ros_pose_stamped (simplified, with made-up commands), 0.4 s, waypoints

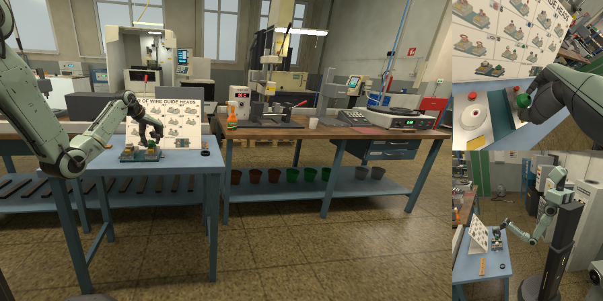R 524 313 944, 0 0 -100, 95 31 0, 26, tips 20 25 149, 19 87 150, 8 52 89, -13 48 79. Base. Camera 221 -726 1320, 56 75 -37, 81 -58 5
pose: {position: {x: 0.5244, y: 0.3129, z: 0.9440}, orientation: {x: -0.589, y: -0.808, z: -0.001, w: 0.001}}
gripper: {position: 0.0255}
thumb: {thumb_x: 0.0195, thumb_y: 0.0250, thumb_z: 0.1485}
index: {index_x: 0.0193, index_y: 0.0874, index_z: 0.1498}
middle: {middle_x: 0.0083, middle_y: 0.0519, middle_z: 0.0891}
ring: {ring_x: -0.0133, ring_y: 0.0480, ring_z: 0.0792}
base: {forward: 0.0000, left: 0.0000, turn_left: 0.000}

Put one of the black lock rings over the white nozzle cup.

pose: {position: {x: 0.5126, y: 0.3179, z: 0.9732}, orientation: {x: -0.592, y: -0.806, z: 0.001, w: -0.002}}
gripper: {position: 0.0260}
thumb: {thumb_x: 0.0196, thumb_y: 0.0248, thumb_z: 0.1485}
index: {index_x: 0.0192, index_y: 0.0869, index_z: 0.1498}
middle: {middle_x: 0.0082, middle_y: 0.0525, middle_z: 0.0893}
ring: {ring_x: -0.0133, ring_y: 0.0481, ring_z: 0.0799}
base: {forward: -0.0001, left: 0.0000, turn_left: 0.000}
